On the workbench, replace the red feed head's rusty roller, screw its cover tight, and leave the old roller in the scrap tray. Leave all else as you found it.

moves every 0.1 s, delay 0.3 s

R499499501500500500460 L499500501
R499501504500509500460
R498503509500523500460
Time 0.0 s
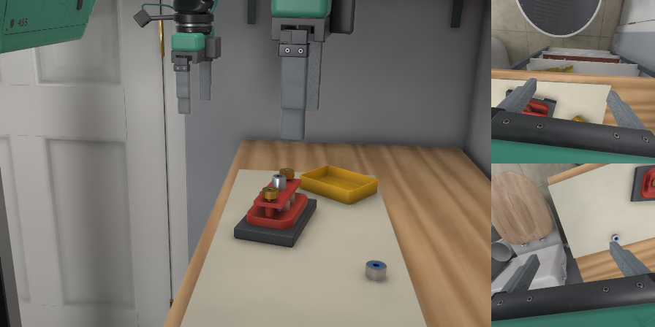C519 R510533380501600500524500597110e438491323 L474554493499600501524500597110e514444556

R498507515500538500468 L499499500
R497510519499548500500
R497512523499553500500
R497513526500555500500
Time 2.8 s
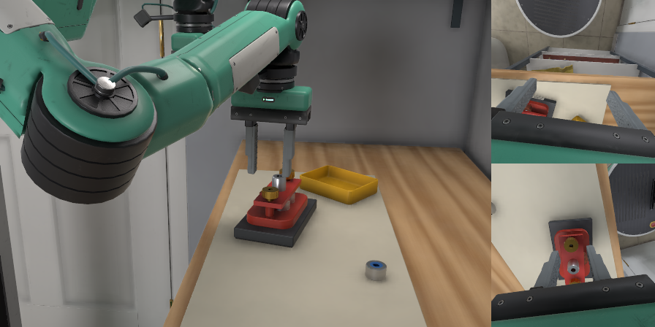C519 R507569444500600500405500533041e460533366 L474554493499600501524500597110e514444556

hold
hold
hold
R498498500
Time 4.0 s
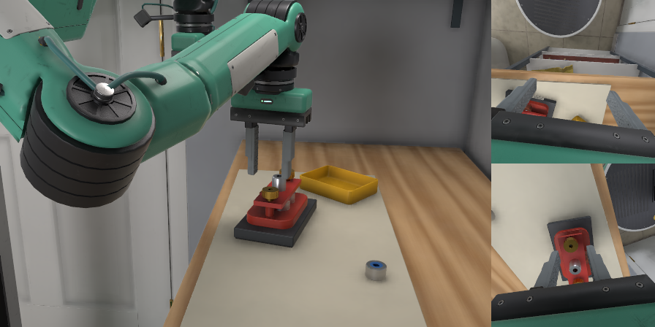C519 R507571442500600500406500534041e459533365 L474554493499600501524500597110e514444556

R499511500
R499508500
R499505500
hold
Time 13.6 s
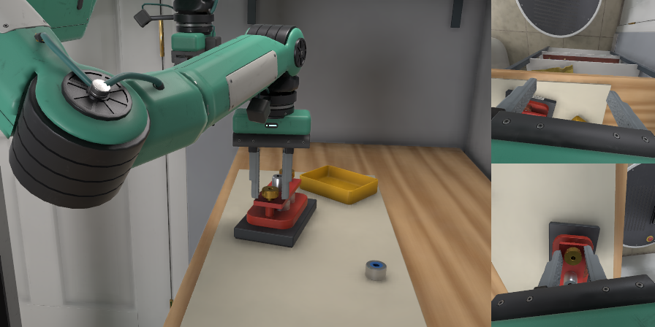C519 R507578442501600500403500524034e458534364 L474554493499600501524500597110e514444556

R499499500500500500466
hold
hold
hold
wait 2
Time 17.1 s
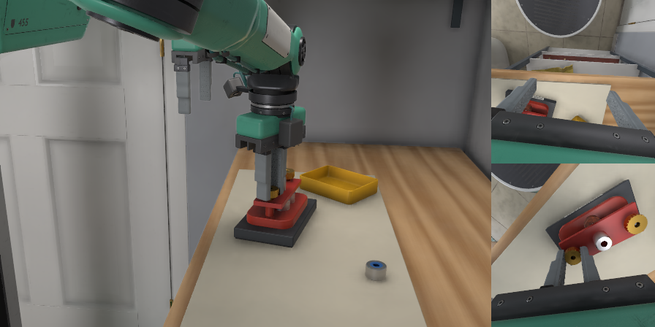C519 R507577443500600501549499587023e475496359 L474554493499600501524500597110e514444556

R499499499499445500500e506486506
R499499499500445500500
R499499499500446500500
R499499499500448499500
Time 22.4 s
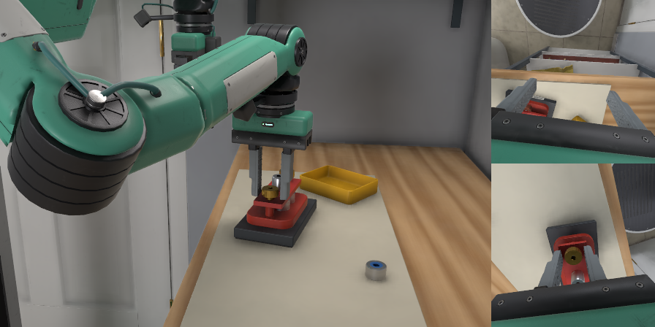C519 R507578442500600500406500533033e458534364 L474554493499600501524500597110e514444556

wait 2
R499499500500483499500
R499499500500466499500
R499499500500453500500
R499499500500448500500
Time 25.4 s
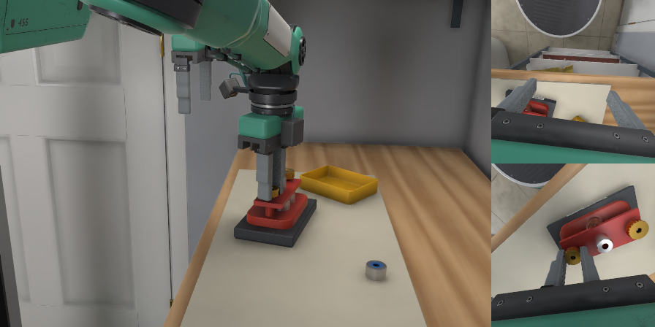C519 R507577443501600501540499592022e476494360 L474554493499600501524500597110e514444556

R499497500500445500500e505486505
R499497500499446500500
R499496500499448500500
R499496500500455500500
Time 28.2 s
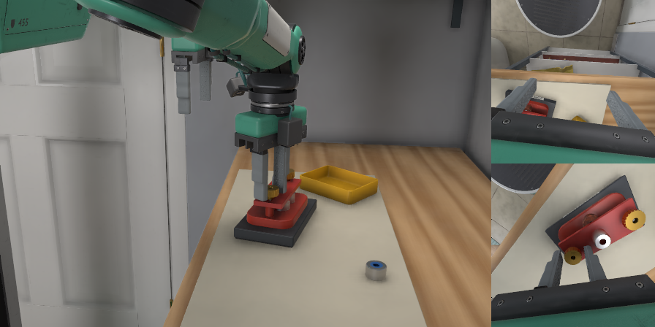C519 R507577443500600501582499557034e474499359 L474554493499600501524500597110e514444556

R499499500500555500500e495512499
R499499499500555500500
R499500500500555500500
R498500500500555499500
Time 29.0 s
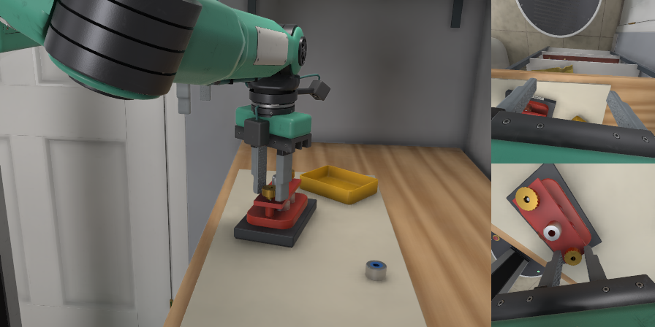C519 R507577442501600500556500417034e470510358 L474554493499600501524500597110e514444556

R499499500500555499500e494514502
R499500500500555499500
R499499500500554500500
R499499500500554500500
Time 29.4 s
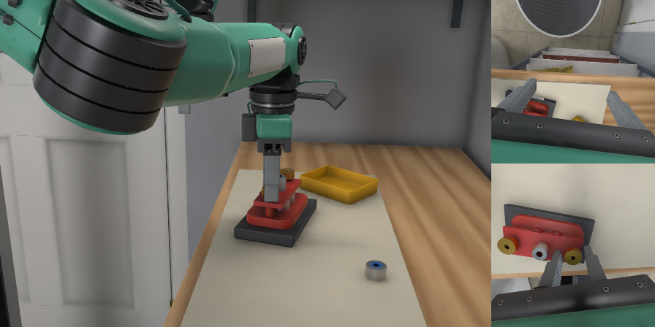C519 R507577442500600500481500402034e467517359 L474554493499600501524500597110e514444556

R499500500500555500500
R498500500500555500500
R499499500500555500500
R499499500500552499500
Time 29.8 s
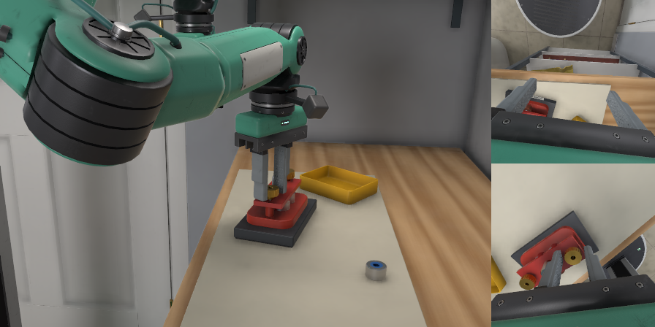C519 R507577442501600500417501444034e463525361 L474554493499600501524500597110e514444556

R499499499500545499500
R499499500500528500500
R499499500500511500500
hold
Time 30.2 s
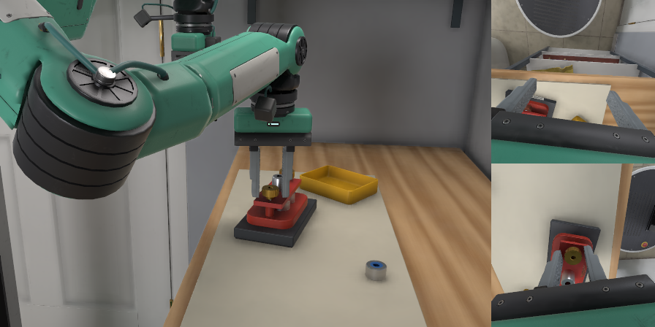C519 R507577442501600500401501516034e459532363 L474554493499600501524500597110e514444556

R499500500500500500466
hold
R499499500
hold
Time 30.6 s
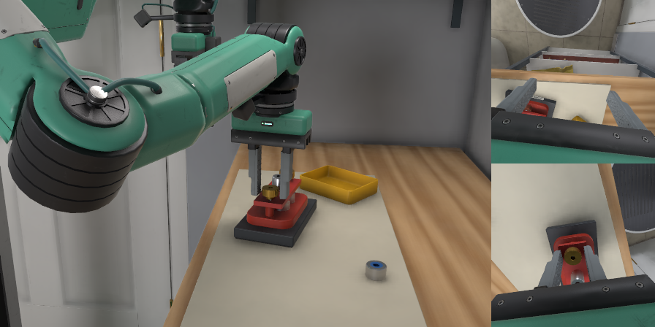C519 R507577442501600500406501533034e458533364 L474554493499600501524500597110e514444556

hold
hold
R499499500500483500500
R499499500500465500500e510484494
R499499500500452500500
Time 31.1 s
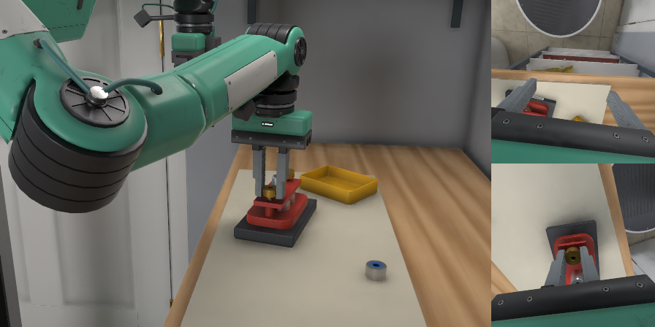C519 R507577442501600500406501533021e458533364 L474554493499600501524500597110e514444556

R499499500500447500500
R499499500500445500500
R499499500500444500500
R499499500500444500500
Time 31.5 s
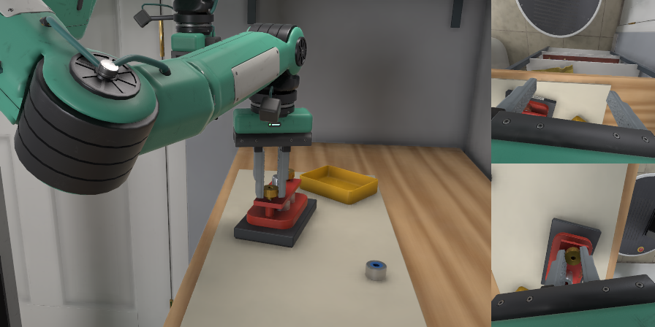C519 R507577442501600500404501473021e462526361 L474554493499600501524500597110e514444556

R499499500500444500500
R499499500500444500500
R499499500500444500500
R499499500500444500500
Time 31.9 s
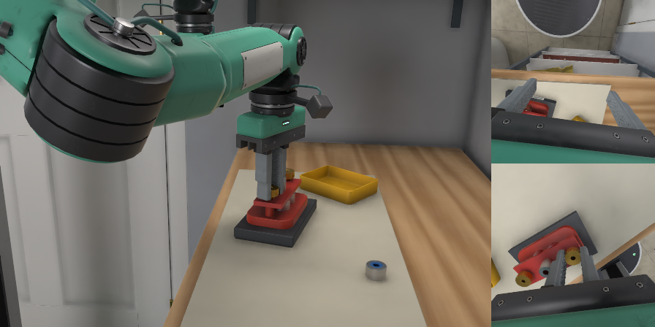C519 R507577442501600500453501412021e466519359 L474554493499600501524500597110e514444556

R499499500500443500500e509480499
R499499500500444500500
R499499500500444500500
R499499500500444499500
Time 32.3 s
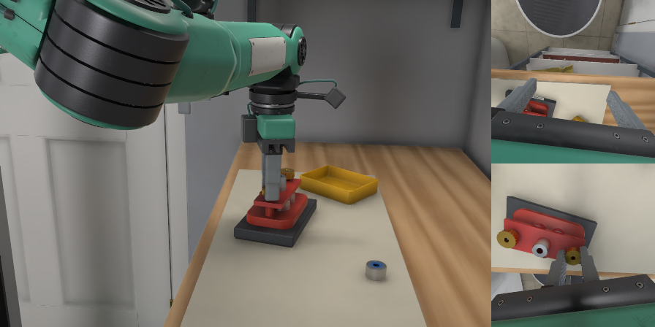C519 R507577442500600501531500405021e469512358 L474554493499600501524500597110e514444556

R499499500500444500500
R499499500500444500500
R499498500500444499500
R499498500500444500500
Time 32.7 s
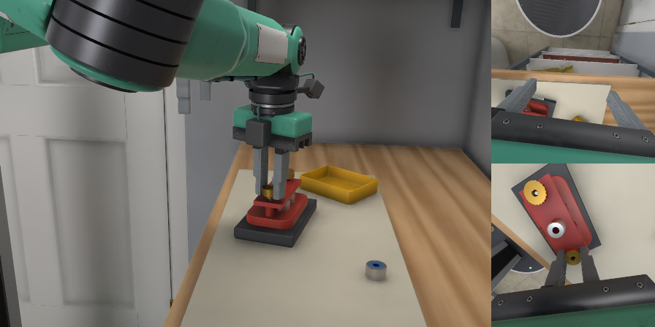C519 R507577442500600501590500456021e472505358 L474554493499600501524500597110e514444556

R499498500500444500500
R499497500500444499500
R499497500500445500500
R499496500500447500500e506483503
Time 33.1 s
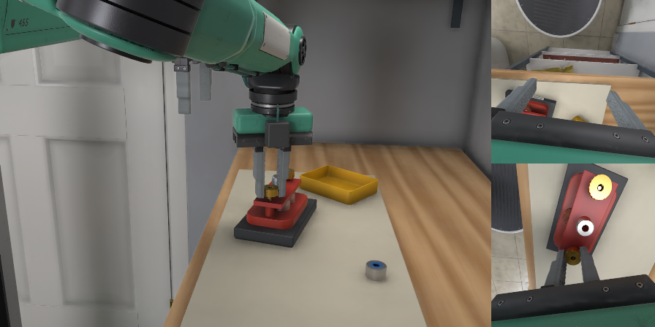C519 R507577443500600501594499535021e474499359 L474554493499600501524500597110e514444556

R499496500500453500500
R499496500500471500500
R499496500500489499500
hold
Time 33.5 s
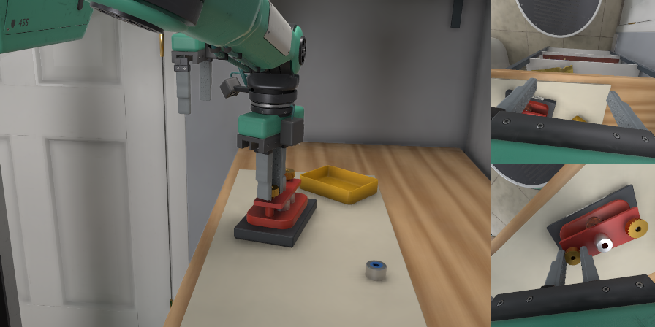C519 R507577443500600500546499589021e476494360 L474554493499600501524500597110e514444556

R499496500500500500500
hold
hold
R499496500500483500500
R499496500500464500500
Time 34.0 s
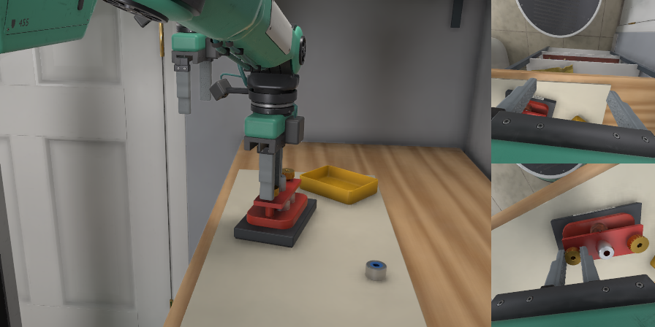C519 R507577443500600500537499593021e476493360 L474554493499600501524500597110e514444556

R499496500500451500500
R499496500500446500500
R499496500500444500500
R499496500500443500500
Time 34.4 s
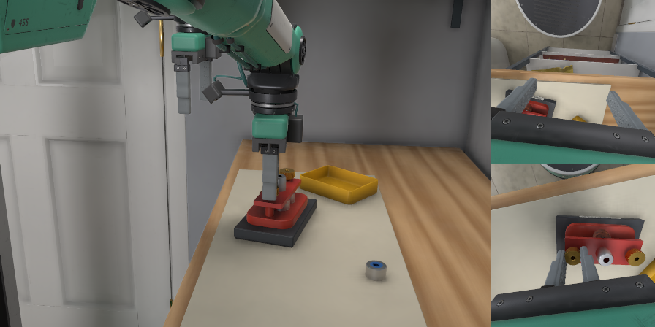C519 R507577443500600501495499600021e477491360 L474554493499600501524500597110e514444556

R499496500500446500500
R499496500500452500500
R499496500500470500500
hold
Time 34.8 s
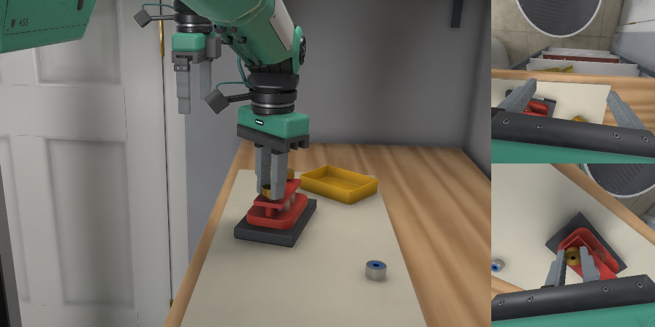C519 R507577443500600501425500566021e478487361 L474554493499600501524500597110e514444556

hold
hold
R499496500500500500512
hold
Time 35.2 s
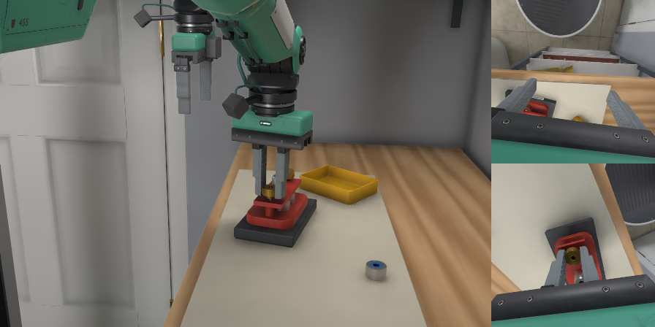C519 R507577443500600501410500545021e479486362 L474554493499600501524500597110e514444556

R498498499
hold
R498501499500509500500
R499500499500525500500
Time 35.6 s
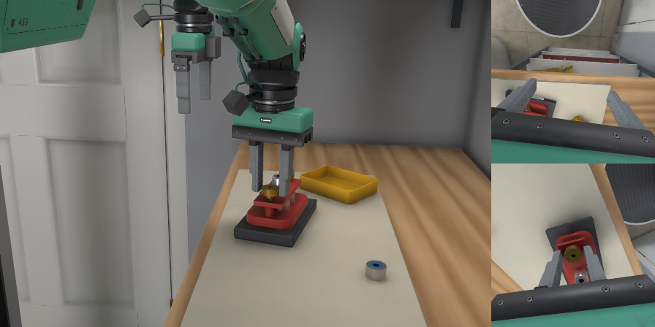C519 R507576443501600501410500544033e479485362 L474554493499600501524500597110e514444556

R499500500500540500500e499505499
R499500500500549499500
R499500500500553499500
R499500500500555500500
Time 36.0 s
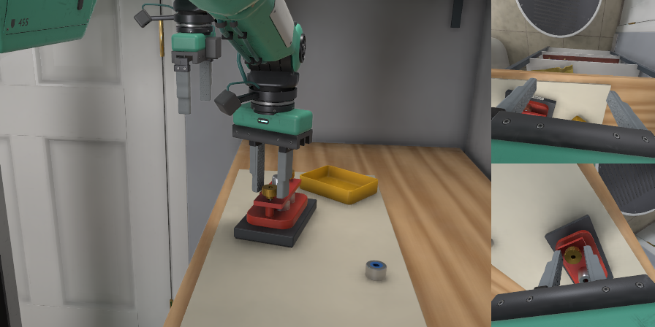C519 R507576443500600501429500570033e478487361 L474554493499600501524500597110e514444556

R499500499500555500500
R499500499500555500500
R499500500501555500500
R499500500501555500500
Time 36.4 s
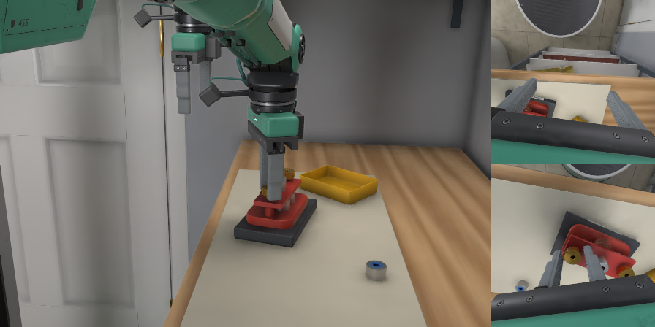C519 R507577443501600500498500600033e477491360 L474554493499600501524500597110e514444556

R499499500500555500500
R499499500500555499500
R498500500500555499500
R498500500500555500500
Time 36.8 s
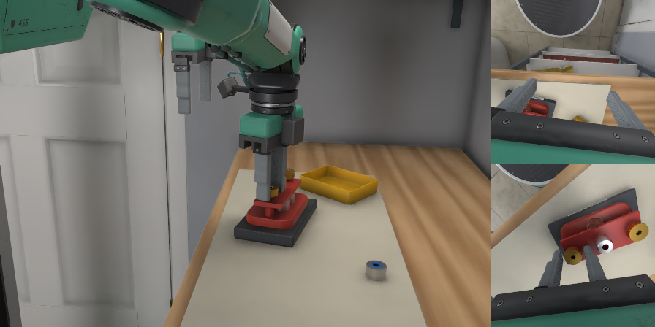C519 R507577442500600501569499572033e475496359 L474554493499600501524500597110e514444556

R499499500500555500500e496511499
R500499499500555500500
R499499500500555499500
R499500500500555499500
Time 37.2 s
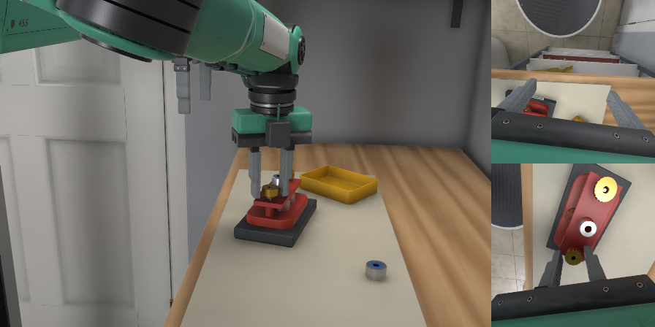C519 R507577442500600500600500501033e473502359 L474554493499600501524500597110e514444556

R499499500500555500500
R499499499500555500500
R498499500500555500500
R499499500500555499500
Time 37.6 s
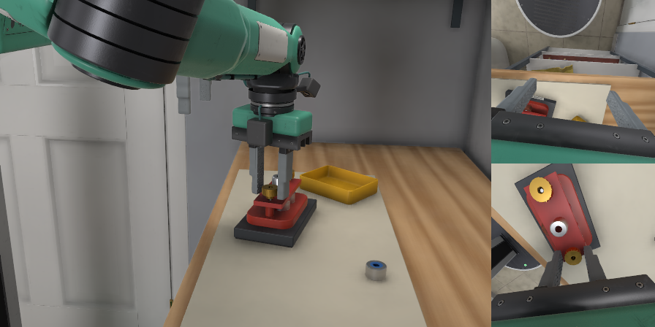C519 R507577442501600500572500430033e471508358 L474554493499600501524500597110e514444556

R499499500500555499500
R499499500500555499500e494514502
R499499500500555500500
R499500500500555500500
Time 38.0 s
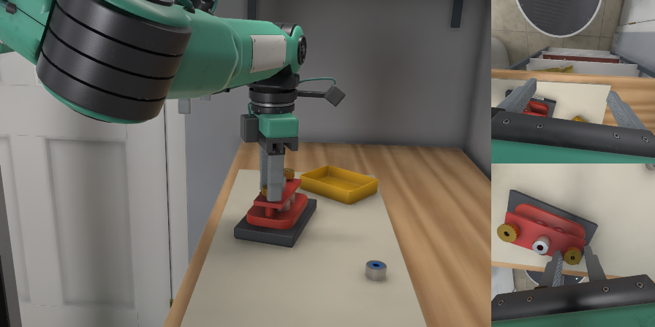C519 R507577442501600500500500400033e468514358 L474554493499600501524500597110e514444556

R499500500500555500500
R499499500500554500500
R499499500500554499500
R499500500500555499500
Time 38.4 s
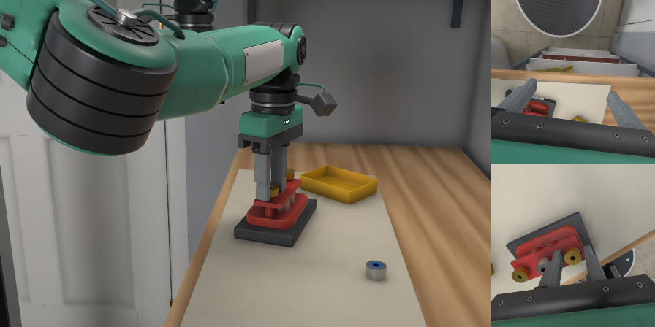C519 R507577442500600500429500429033e465521360 L474554493499600501524500597110e514444556

R499500500500554500500
R499499500500550500500e492515506
R499499500500537500500
R499499500500518500500
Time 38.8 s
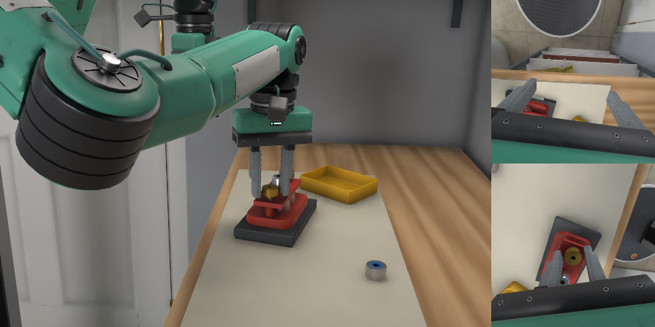C519 R507577442501600500400501499033e461529362 L474554493499600501524500597110e514444556

R499500500500505500500
R499499500
R499499500500500500466
hold
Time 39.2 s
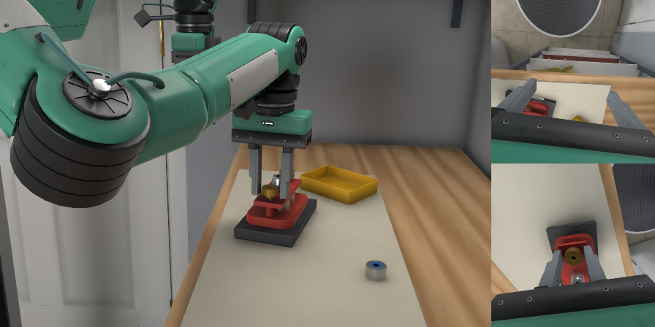C519 R507577442500600500406500533033e459532363 L474554493499600501524500597110e514444556

hold
hold
hold
hold
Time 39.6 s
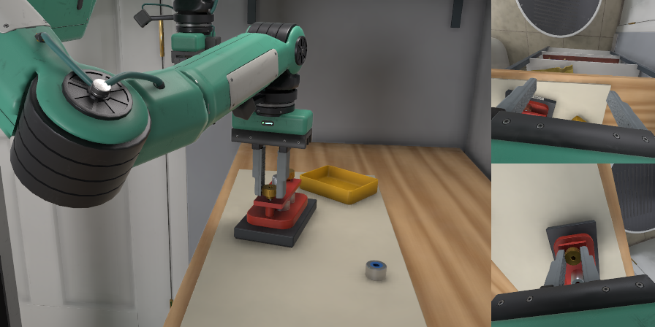C519 R507577442500600500406500533022e459532363 L474554493499600501524500597110e514444556

R499499500500484499500
R499499500500468499500
R499499500500457500500
R499499500500452500500
R499499500500450500500
R499498500500449500500
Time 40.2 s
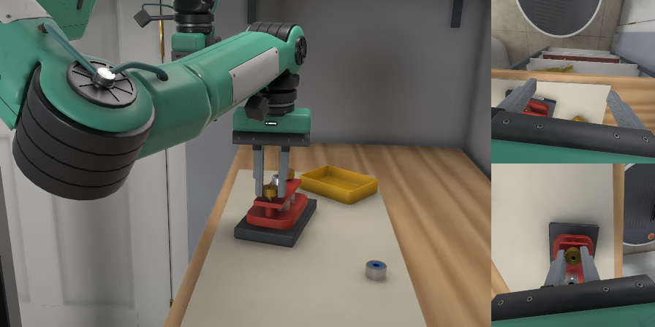C519 R507577442500600500400500496022e461528362 L474554493499600501524500597110e514444556

R499498500500449500500
R499498500500449500500
R499497500500449500500
R499497500500449500500
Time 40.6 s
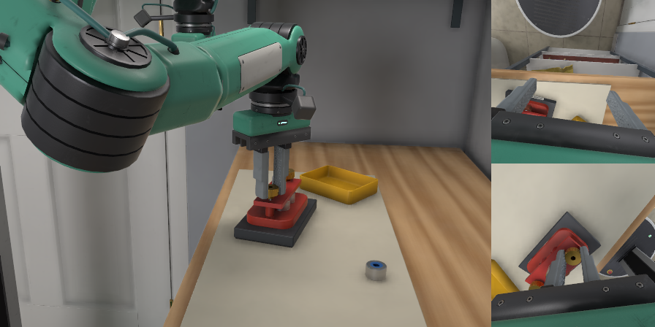C519 R507577442501600500428501431022e465521360 L474554493499600501524500597110e514444556

R499496500500452500500e509481498
R499496500500458500500
R499497500500474500500
hold
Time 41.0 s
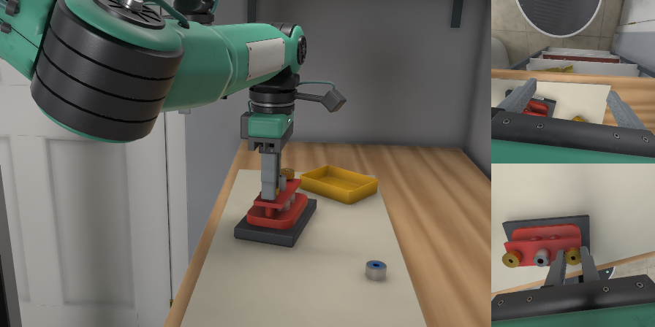C519 R507577442501600500491500400022e468514359 L474554493499600501524500597110e514444556

hold
R499500500500500500500
hold
R499499500
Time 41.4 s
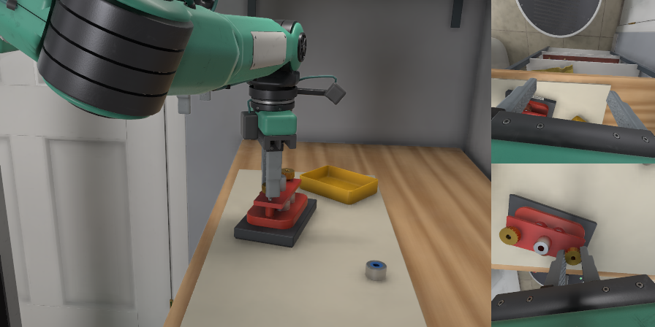C519 R507576442501600500514500401022e469512358 L474554493499600501524500597110e514444556

R499495500
R499492500
R499489500
R498488498
R495488489
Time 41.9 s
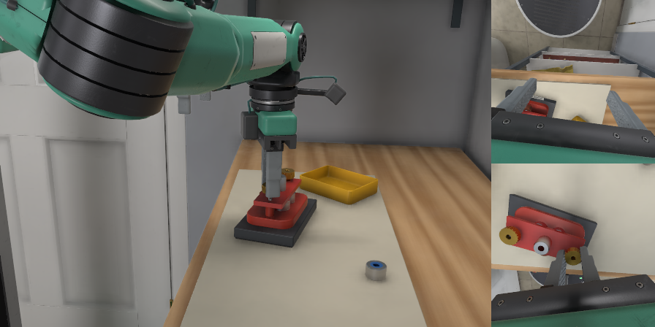C519 R507575442501600500514500401022e469511358 L474554493499600501524500597110e514444556

R492492479
R489507469
R488523465
R489535470
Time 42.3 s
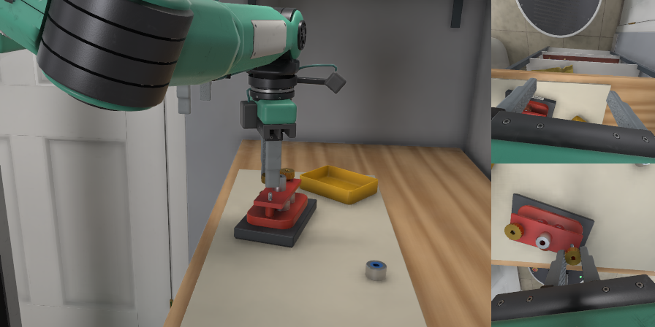C519 R506571440501600500514500401022e467509354 L474554493499600501524500597110e514444556

R492539479
R495536488
R498529495
R499519499
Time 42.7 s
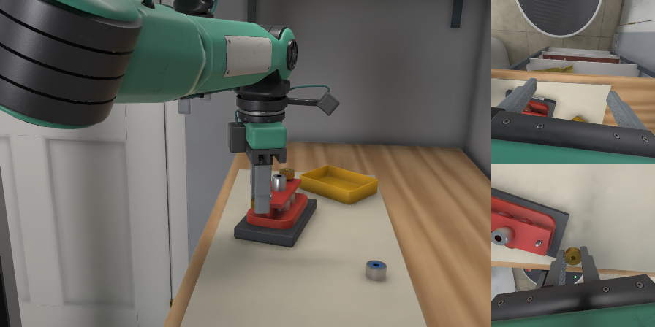C519 R502581427501600500514500401022e458513346 L474554493499600501524500597110e514444556

R499511500
R499504501
hold
hold
